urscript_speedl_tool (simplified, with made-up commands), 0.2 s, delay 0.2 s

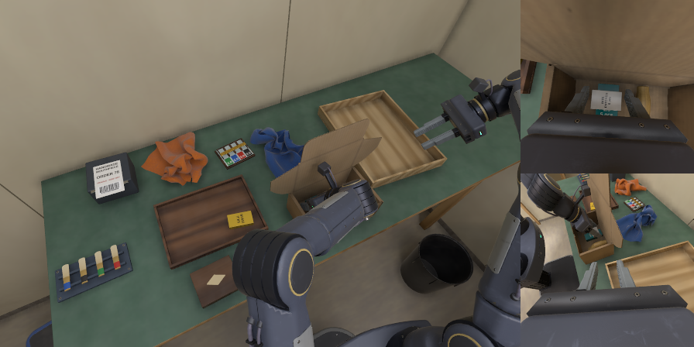R 433 567 515, -76 64 -11, -14 0 99, 34. L 171 744 426, -22 86 46, 90 0 44, 66. Base. Camera 778, 1 82 58, 100 -1 0

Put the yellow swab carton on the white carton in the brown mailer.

right: speedl(in_tool([0.000, 0.000, 0.000, 0.00, 0.00, 0.00]), a=5)
right: rq_move(175)
left: speedl(in_tool([0.050, 0.001, -0.091, 0.00, 0.00, 0.00]), a=5)
left: rq_move(103)
set_base([0.000, 0.000, 0.00])
